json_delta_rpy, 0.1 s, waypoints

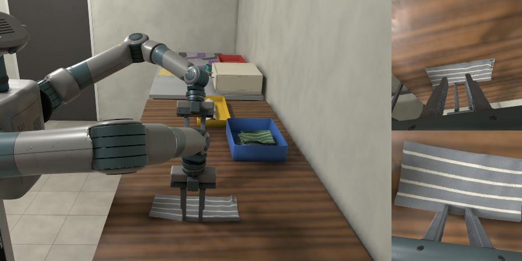R 613 -60 14, 0 8 -100, 100 -2 0, 38. L 613 147 141, -1 -53 -85, 100 -2 0, 40. Base. Camera 613 -1010 676, 0 93 -37, 100 1 2

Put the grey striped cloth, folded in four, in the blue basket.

{"right": {"position": {"x": 0.5, "y": -0.4, "z": -4.0}, "rotation": {"roll": -0.3, "pitch": 0.1, "yaw": 0.0}}, "left": {"position": {"x": 0.3, "y": 0.1, "z": -0.5}, "rotation": {"roll": 0.1, "pitch": -0.1, "yaw": -0.4}, "grip": 0.32}, "base": {"forward": -0.2, "left": -0.7, "turn_left": 0.0}}
